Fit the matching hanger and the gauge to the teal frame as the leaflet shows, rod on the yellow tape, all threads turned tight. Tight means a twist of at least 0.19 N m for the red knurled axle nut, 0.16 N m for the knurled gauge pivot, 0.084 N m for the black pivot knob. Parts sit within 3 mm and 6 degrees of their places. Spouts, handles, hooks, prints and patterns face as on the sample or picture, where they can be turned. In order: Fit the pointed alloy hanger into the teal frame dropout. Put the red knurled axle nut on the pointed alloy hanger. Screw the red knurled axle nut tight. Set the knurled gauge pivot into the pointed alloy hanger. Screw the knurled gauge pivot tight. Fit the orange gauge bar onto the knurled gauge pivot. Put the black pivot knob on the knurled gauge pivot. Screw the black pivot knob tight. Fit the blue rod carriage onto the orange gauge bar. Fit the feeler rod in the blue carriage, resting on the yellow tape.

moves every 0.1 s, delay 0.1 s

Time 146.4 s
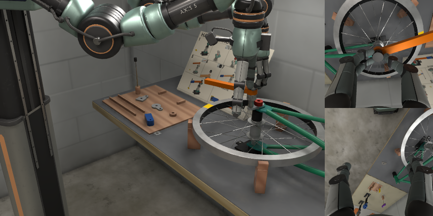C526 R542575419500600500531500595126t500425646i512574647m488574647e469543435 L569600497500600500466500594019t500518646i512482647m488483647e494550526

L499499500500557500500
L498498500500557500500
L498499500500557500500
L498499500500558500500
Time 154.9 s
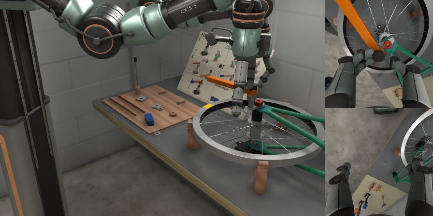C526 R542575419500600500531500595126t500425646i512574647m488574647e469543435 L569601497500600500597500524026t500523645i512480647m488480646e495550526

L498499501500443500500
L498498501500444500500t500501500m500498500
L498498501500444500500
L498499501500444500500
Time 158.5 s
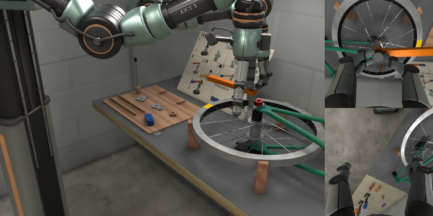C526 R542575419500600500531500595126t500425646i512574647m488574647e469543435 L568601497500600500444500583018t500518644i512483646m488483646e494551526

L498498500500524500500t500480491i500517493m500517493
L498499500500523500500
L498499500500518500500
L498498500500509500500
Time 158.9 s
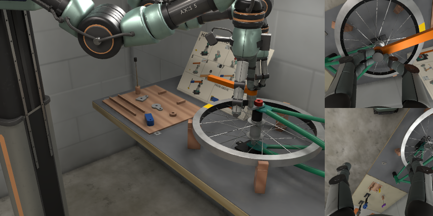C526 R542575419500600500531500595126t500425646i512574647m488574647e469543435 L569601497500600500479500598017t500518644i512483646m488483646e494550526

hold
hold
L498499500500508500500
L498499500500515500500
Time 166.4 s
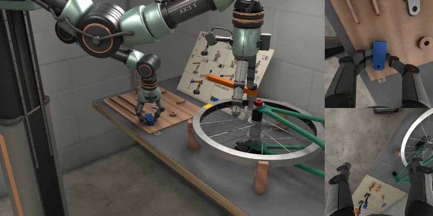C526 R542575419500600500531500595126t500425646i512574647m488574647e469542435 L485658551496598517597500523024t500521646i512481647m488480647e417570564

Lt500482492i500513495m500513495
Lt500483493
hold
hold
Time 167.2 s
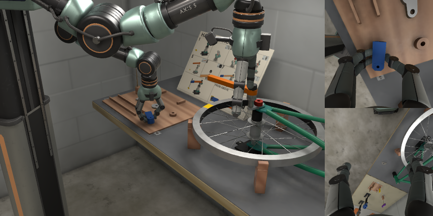C526 R542575419500600500531500595126t500425646i512574647m488574647e469542435 L487653550500599516595495532021t500519645i512481647m488480646e415569566

L514477498491466480500
L518476498487458477500
L520476497483455477500
L521477496481456478500
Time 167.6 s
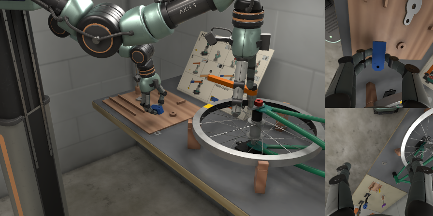C526 R542575419500600500531500595126t500425646i512574647m488574647e469542435 L495644550525596507558479579021t500519645i512481647m488480646e408565572

L522478495478456480500
L522478495475456482500
L522477495472456486500
L522477495471456491500
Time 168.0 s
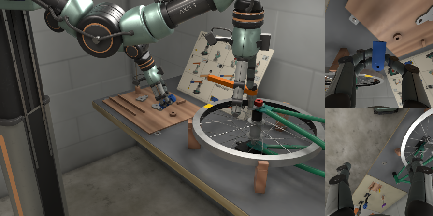C526 R542575419500600500531500595126t500425646i512574647m488574647e469542435 L505634548549587500494504600021t500519645i512481647m488480646e405562577

L523475495470456497500
L523475495471457503500
L524474495472456509500
L524474495473456513500
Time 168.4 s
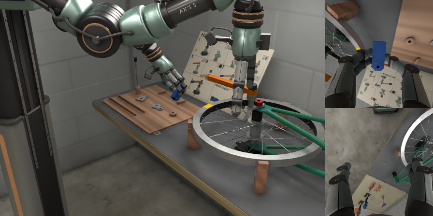C526 R542575419500600500531500595126t500425646i512574647m488574647e469542435 L514625546551586496442537573021t500519645i512481647m488480646e411563581

L523474495476456516500
L522475496478456518500
L522475496480455520500
L522477496483455521500
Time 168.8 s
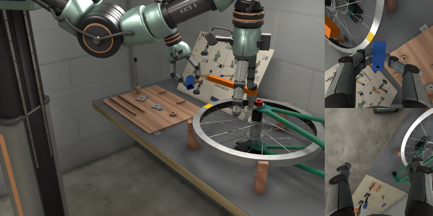C526 R542575419500600500531500595126t500425646i512574647m488574647e469542435 L524615545534594492406534506021t500519645i512481647m488480646e432566587

L521479495487458520500
L518483495490464517500
L513488495493474512500
L507493496496484507500
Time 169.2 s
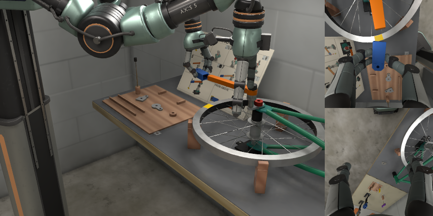C526 R543575419500600500531500595126t500425646i512574647m488574647e469543435 L533607543514598487414505449021t500519645i512481647m488480646e453566587

L502496498
L499498499500498501500
hold
hold
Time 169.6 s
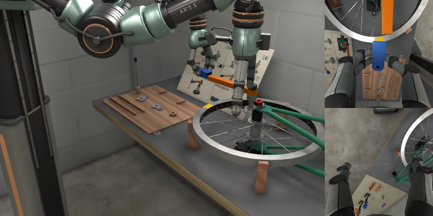C526 R542575419500600500531500595126t500425646i512574647m488574647e469543435 L534606542511598485420500440021t500519645i512481647m488480646e458565585

L499499500
Lt500484494i500514494m500514495
hold
L498499500
hold
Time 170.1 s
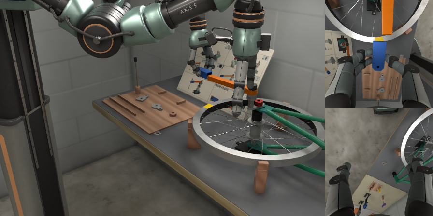C526 R542575419500600500531500595126t500425646i512574647m488574647e469543435 L535606542511598486420500440021t500519645i512481646m488481646e458566585

L498499500
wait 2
L496498498500498499500
L494498495500496499500
L493498493500495499500
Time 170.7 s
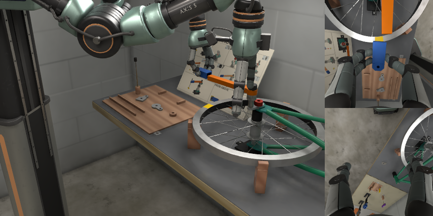C526 R542575419500600500531500595126t500425646i512574647m488574647e469543435 L534606542511598486421500439021t500519645i512481646m488481646e457566585

L493498492500495500500
L496499491500496500500
L499499491
L502499492500499500500
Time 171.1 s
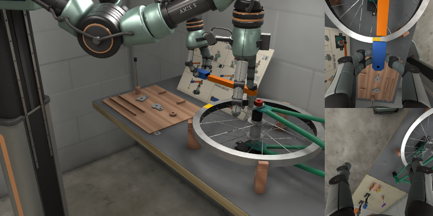C526 R542575419500600500531500595126t500425646i512574647m488574647e469543435 L532606539513598486425501434021t500519645i512481646m488481646e455568581

L504499492
L505498492
L505498492
L507498492
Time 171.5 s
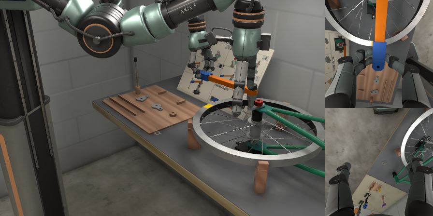C526 R542575419500600500531500595126t500425646i512574647m488574647e469543435 L534606536513598487425500433021t500519645i512481646m488481646e457570575

L509499491500502500500
L511498493500504500500
L511498495500505499500
L510498496500504499500
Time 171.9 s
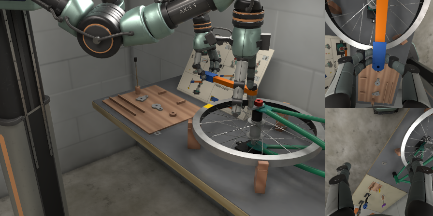C526 R542575419500600500531500595126t500425646i512574647m488574647e469543435 L539606532512598486424500436021t500519645i512481646m488481646e461570570

L507498495
L503498497500501500500
hold
hold
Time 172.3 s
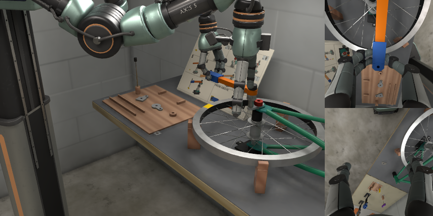C526 R542575419500600500531500595126t500425646i512574647m488574647e469543435 L543606531512598486421501439021t500519645i512481646m488481646e464570567

Lt500488496i500510497m500510497
Lt500496499i500503499m500504499
Lt500501500i500499500m500499500
Lt500502500i500498500m500498500
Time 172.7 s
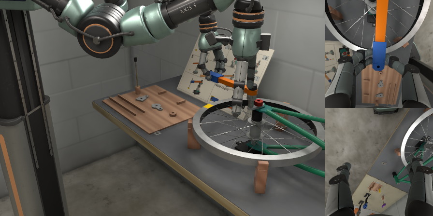C526 R542575419500600500531500595126t500425646i512574647m488574647e469543435 L542606531512598486421501439023t500520646i512480646m488480646e464570567

Lt500503500i500497500m500497500
Lt500504500i500496500m500496500
Lt500507500i500494500m500494500
hold
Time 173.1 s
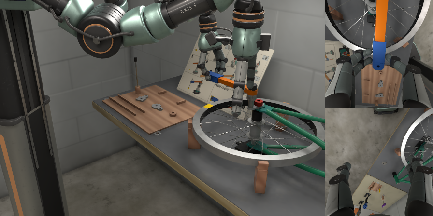C526 R542575419500600500531500595126t500425646i512574647m488574647e469543435 L542605531512598486421501439030t500524646i512477646m488477647e464570567

hold
Li500498500m500498500
hold
L499496500
L499493500
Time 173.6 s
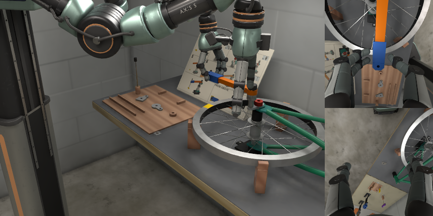C526 R542575419500600500531500595126t500425646i512574647m488574647e469543435 L542605531512598486421501439040t500529646i512472646m488472647e464570567

L499487500
L499481499
L498479500
L498480500
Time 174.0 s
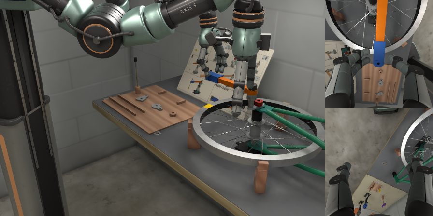C526 R542575419500600500531500595126t500425646i512574647m488574647e469543435 L543601531512598486421501439040t500529646i512472646m488472647e466569568

L499485500
L499490500
hold
hold
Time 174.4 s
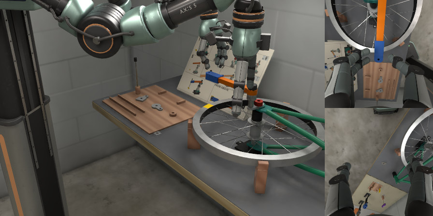C526 R542575419500600500531500595126t500425646i512574647m488574647e469543435 L543594531512598486421501439040t500529646i512472646m488472647e468568568

hold
hold
B499501500
B496507502
B490519506
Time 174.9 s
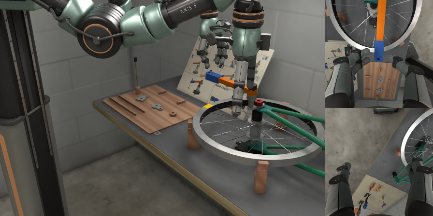C526 R542575419500600500531500595126t500425646i512574647m488574647e469543435 L542594531512598486421501439040t500529646i512472646m488472647e468568569

B483532510
B477542512
B473549515
B471553516
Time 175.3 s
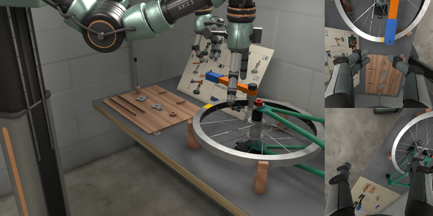C526 R541575443500600500528500596126t500425646i512574647m488574647e467543457 L537594555512598486423501436040t500529646i512472646m488472647e462568591

B471552516
B474546514
B479537512
B486526508
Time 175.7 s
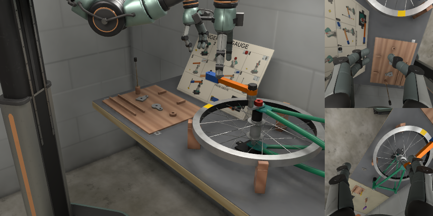C526 R539574474500600499524501597126t500425646i512574647m488574647e465543482 L530594586513598486426500433040t500529646i512472646m488472647e453568615

B493513504
L500498494
hold
hold
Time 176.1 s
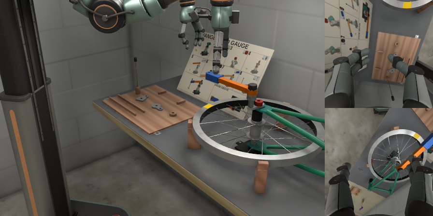C526 R539575477500600500523500597126t500425646i512574647m488574647e464542486 L529594589513598486427500432040t500529646i512472646m488472647e452569619

L498499502
hold
hold
hold
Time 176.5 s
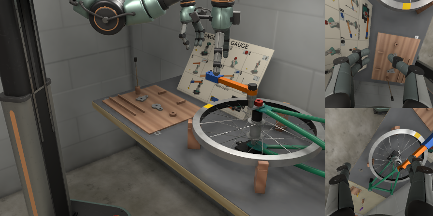C526 R539575477500600500523500597126t500425646i512574647m488574647e464543486 L529594589513598487427501432040t500529646i512472646m488472647e452568619

hold
hold
L495498500500501496500t500495500i500505500m500505500
R498499500 L490499502499502492500
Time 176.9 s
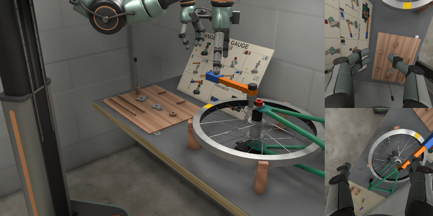C526 R539575477500600500523500597126t500425646i512574647m488574647e464543486 L529594589514598487427501432040t500529646i512472646m488472647e452568619

L482503504499504485500t500495500m500505500
L475508504498505479500i500501500m500502500
L470515502497505476500t500492498i500505499m500505499
L468521499496504476500t500498500i500501500m500502500
